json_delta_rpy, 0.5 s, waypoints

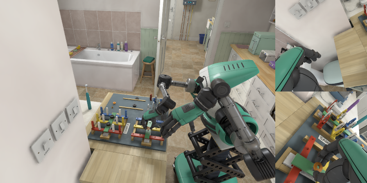R 531 40 86, 0 0 -100, 96 -29 0, 16, tips 15 30 124, 24 61 125, 6 61 126, -10 43 56, -22 42 51. L 472 347 365, 0 0 -100, -100 0 0, 96, tips 15 12 123, 21 -106 124, 4 -106 125, -13 -107 122, -28 -104 102. Base. Camera 671 795 831, -8 -84 -53, -100 9 1

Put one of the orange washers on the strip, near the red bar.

{"right": {"position": {"x": -0.4, "y": 0.4, "z": -5.1}, "rotation": {"roll": 0.0, "pitch": 0.3, "yaw": 0.2}, "grip": 0.01, "thumb": {"thumb_x": 0.4, "thumb_y": 11.4, "thumb_z": -3.1}, "index": {"index_x": -1.0, "index_y": -4.9, "index_z": -1.0}, "middle": {"middle_x": -0.3, "middle_y": -6.3, "middle_z": -2.3}, "ring": {"ring_x": -0.1, "ring_y": 0.2, "ring_z": -0.2}, "little": {"little_x": 0.3, "little_y": 0.1, "little_z": 0.1}}, "left": {"position": {"x": 0.1, "y": -0.3, "z": 0.1}, "rotation": {"roll": 0.2, "pitch": 0.2, "yaw": 0.0}}, "base": {"forward": -0.3, "left": 0.4, "turn_left": 0.0}}
